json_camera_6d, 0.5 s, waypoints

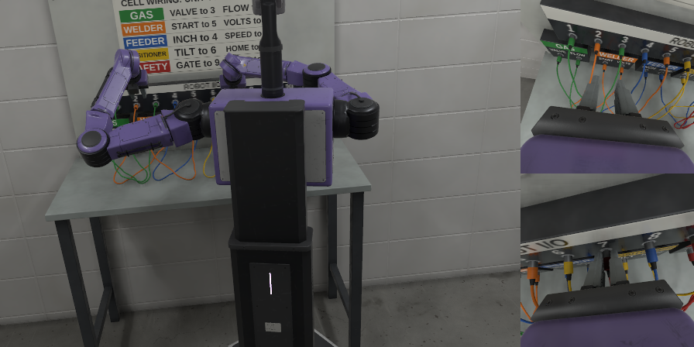R -106 -299 2147, -4 40 92, 99 -9 8, 15. L -434 -284 1970, -3 36 93, 99 -9 6, 30. Base. Camera 1628, -6 -91 -41
{"right": {"position": [-0.106, -0.299, 2.147], "rotation": [-0.113, -0.913, 0.392, 0.993, -0.089, 0.079], "gripper": 0.015}, "left": {"position": [-0.434, -0.284, 1.970], "rotation": [-0.103, -0.931, 0.351, 0.994, -0.087, 0.061], "gripper": 0.030}, "base": [0.000, 0.000, 0.000]}

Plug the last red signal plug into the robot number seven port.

{"right": {"position": [-0.106, -0.299, 2.149], "rotation": [-0.113, -0.919, 0.377, 0.993, -0.089, 0.081], "gripper": 0.000}, "left": {"position": [-0.435, -0.283, 1.973], "rotation": [-0.103, -0.930, 0.354, 0.994, -0.087, 0.061], "gripper": 0.030}, "base": [0.000, 0.000, 0.000]}
